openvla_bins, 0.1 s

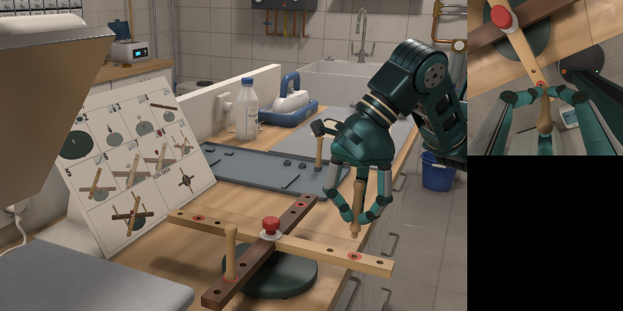R 195 91 765, -1 94 35, 99 -5 16, 9, tips 0 -12 152, 11 6 152, -11 6 152. Base. Camera 481, 1 -94 -33

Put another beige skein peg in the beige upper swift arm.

128 129 125 128 126 128 0 128 128 128 128 128 128 128 128 128 128 128 128
